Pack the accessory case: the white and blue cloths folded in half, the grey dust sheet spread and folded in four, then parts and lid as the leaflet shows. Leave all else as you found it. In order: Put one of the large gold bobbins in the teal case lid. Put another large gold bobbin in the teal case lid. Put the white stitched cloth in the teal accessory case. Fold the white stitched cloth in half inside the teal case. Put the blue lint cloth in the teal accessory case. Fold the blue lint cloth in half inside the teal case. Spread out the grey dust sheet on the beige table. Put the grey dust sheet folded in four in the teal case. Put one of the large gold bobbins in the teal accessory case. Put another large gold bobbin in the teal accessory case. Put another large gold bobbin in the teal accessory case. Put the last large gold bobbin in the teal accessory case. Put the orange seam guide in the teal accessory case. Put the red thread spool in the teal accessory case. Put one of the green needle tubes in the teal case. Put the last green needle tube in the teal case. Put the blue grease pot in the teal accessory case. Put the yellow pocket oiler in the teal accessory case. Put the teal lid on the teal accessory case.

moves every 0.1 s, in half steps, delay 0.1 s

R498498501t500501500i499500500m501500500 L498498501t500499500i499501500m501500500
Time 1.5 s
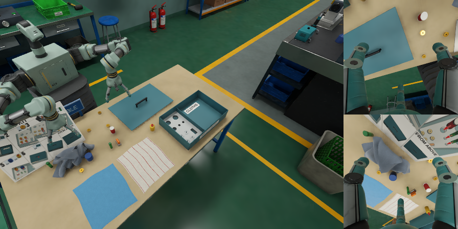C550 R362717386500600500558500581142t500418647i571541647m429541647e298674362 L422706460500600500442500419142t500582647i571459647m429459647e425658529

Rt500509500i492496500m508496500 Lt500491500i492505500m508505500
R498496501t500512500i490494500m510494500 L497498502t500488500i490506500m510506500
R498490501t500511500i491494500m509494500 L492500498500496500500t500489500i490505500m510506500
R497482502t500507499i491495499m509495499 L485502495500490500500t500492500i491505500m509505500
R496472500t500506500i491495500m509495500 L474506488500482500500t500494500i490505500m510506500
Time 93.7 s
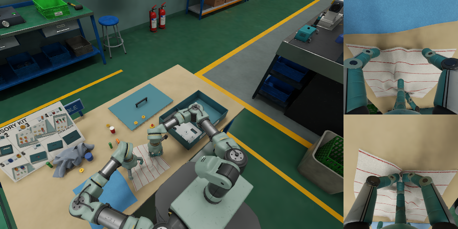C550 R489763383500600500525500403002t500490644i508504643m494503643e549699419 L456759356503600503410502543102t500560646i551470647m449470646e423707292

L510504501
L510504501
L510504501
L508504502
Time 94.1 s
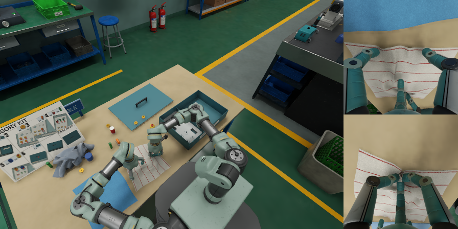C550 R489763383500600500525500403002t500490644i508504643m494503643e549699419 L457760356503600503410502543103t500560646i552470647m449470646e424708293

L507506500
L503508498
L502508499
L501508497
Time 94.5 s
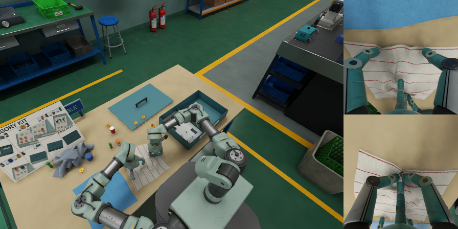C550 R489763383500600500525500403002t500490644i508504643m494503643e549699419 L458761357503600503410502543103t500560646i552470647m449470646e424708293

L502508499
L502506499
L502506499
hold
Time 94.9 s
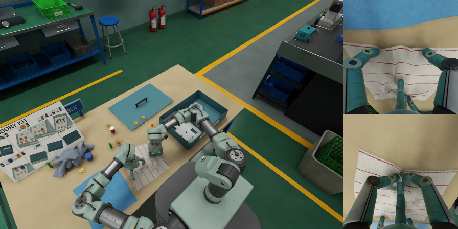C550 R489763383500600500525500403002t500490644i508504643m494503643e549699419 L458762357503600502410502543103t500560646i552470646m449470646e425709293

hold
hold
L501504497t500492500i495503500m505503500
L500504496
Li495503500
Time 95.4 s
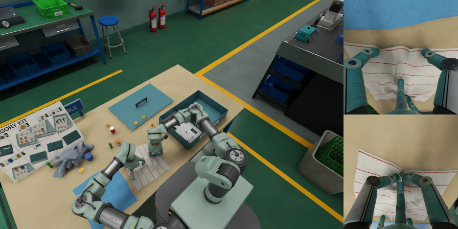C550 R489763383500600500525500403002t500490644i508504643m494503643e549699419 L458763357503600502410502543098t500556646i551471646m451472646e425709293

L498504497t500498500i494503501m505503500
L498504497
L498504497i495504501m505503500
L498504497t500499500m504503500
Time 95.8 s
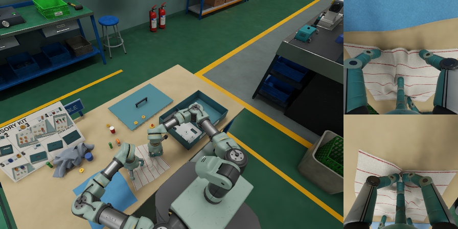C550 R489763383500600500525500403002t500490644i508504643m494503643e549699419 L458763356503600502410502543090t500553646i548471646m456475646e424709293

L498504497t500497500i495504500m504503500
L496504498t500495500m504502500
L498504497t500495500i495504500m504502500
L498504497t500495500i496504501m504502500
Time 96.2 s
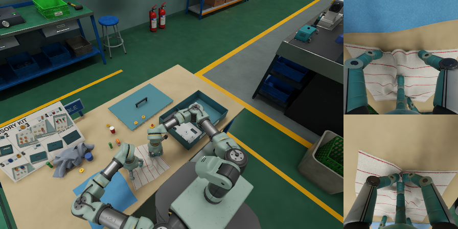C550 R489763383500600500525500403002t500490644i508504643m494503643e549699419 L457763356503600502410502543082t500550646i544473646m461478646e424709292

L498504497t500495500i495504501m504502500
L498504497t500495500m504502500
L498504497t500495500i496504501m504502500
L498504497t500495500m504502500
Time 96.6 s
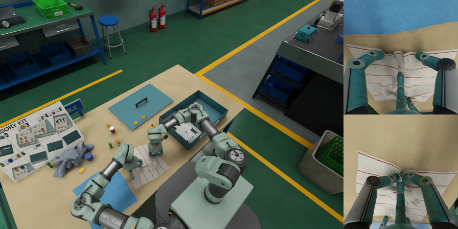C550 R489763383500600500525500403002t500490644i508504643m494503643e549699419 L457763356503600502410502543072t500544646i541475646m465480647e424709292

L498504497t500496500i496504500m504502500
L498504497t500496500m504503500
L498504497t500496500i497503500m504503500
L498504494t500496500i497503501m504502500
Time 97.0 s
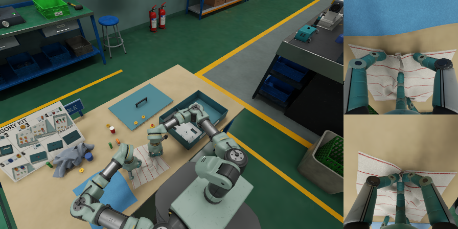C550 R489763383500600500525500403002t500490644i508504643m494503643e549699419 L456763355503600502410502543062t500539646i537477646m470483647e424709291

Lt500496500i497503501m504502500
L497504495t500496500i497503501m504502500
Lt500496501i497503501m504502500
L496504498t500496501i497503501m504502500
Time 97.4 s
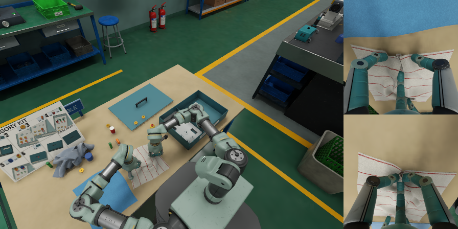C550 R489763383500600500525500403002t500490644i508504643m494503643e549699419 L456763355503600502410502543052t500534646i534479646m474485647e424709291

L498504497t500496500i497503500m504502500
Lt500495500i497503500m504502500
L498506494t500495500i497503500m504503500
L498504494t500495500i497503501m504503500
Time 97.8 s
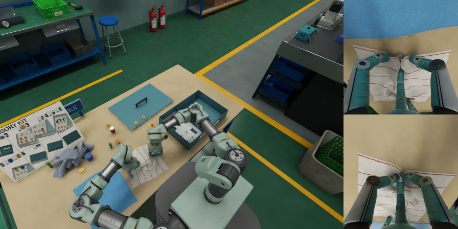C550 R489763383500600500525500403002t500490644i508504643m494503643e549699419 L455763355503600503410502543042t500528646i530482646m479488647e423709290

Lt500495500m504503500
L500504496t500496500i498503501m504502500
L498504497t500496500i497503501m505502500
L498504497t500496501m505502500
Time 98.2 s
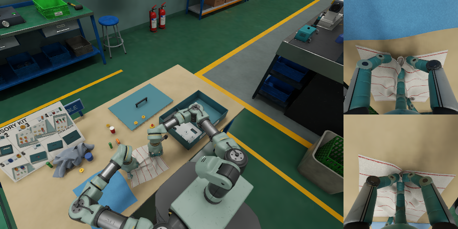C550 R489763383500600500525500403002t500490644i508504643m494503643e549699419 L455763354503600503410502543032t500522646i526484646m483491647e423709289

L498504497t500496501i497503501m505503500
L497504495t500496500i497503500m505503499
Lt500495500i497503500m506504499
Lt500495500i497503501m505503500
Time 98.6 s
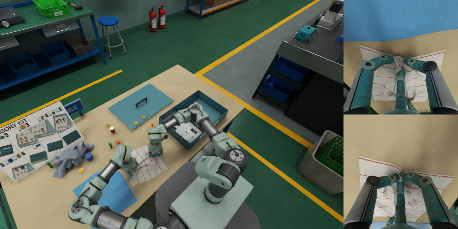C550 R489763383500600500525500403002t500490644i508504643m494503643e549699419 L454763354503600503410502543020t500516646i521487646m489493647e423709289

Lt500496500i497502501m504503500
Lt500496500i497502500m505503499
Lt500495500i496502500m506503499
L501506497t500495500i496502500m502501499
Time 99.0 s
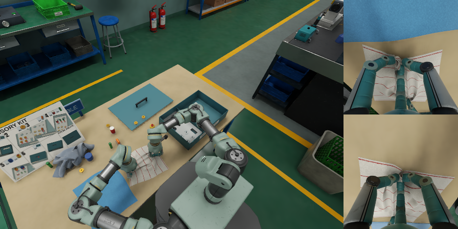C550 R489763383500600500525500403002t500490644i508504643m494503643e549699419 L454763354503600503410502543011t500511647i518490646m492495647e423709288

Lt500495500i496502500m501501499
Lt500499499i496503500
Li496503500
Li496503500
